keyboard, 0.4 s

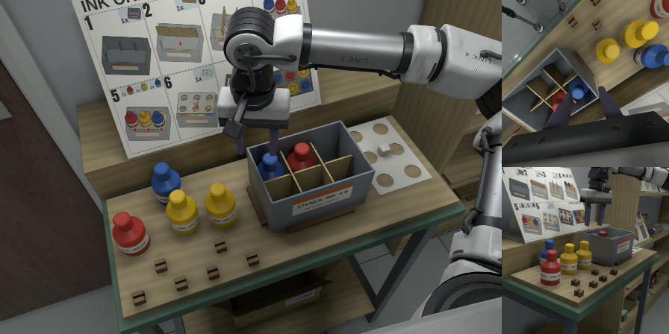R -15 546 463, 0 100 0, -99 0 10, 47. Camera 716, -4 79 61, 100 5 0

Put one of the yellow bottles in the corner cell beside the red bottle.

> a88 s38 z6
